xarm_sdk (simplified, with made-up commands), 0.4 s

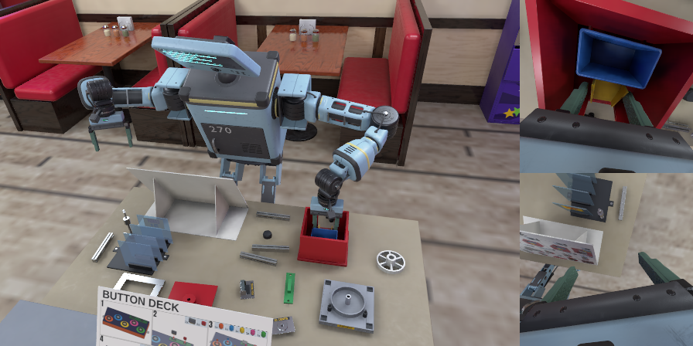R 375 -372 346, 16 7 -98, 42 -91 0, 110. L 363 418 75, 2 0 -100, 3 -100 0, 64. Base. Camera 1412 492 1074, -78 -23 -58, -25 97 -5
right.set_servo_cartesian([374.7, -371.8, 345.9, 179.7, -10.0, 24.6])
right.set_gripper_position(850)
left.set_servo_cartesian([362.8, 418.1, 75.2, 179.9, -0.9, 1.8])
left.set_gripper_position(496)
base.move(0.0, 0.0, 0.0)

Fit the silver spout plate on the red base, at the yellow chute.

right.set_servo_cartesian([374.5, -371.8, 345.9, 179.7, -10.0, 24.6])
left.set_servo_cartesian([362.0, 418.2, 145.2, 179.9, -0.9, 1.8])
base.move(0.0, 0.1, 0.0)
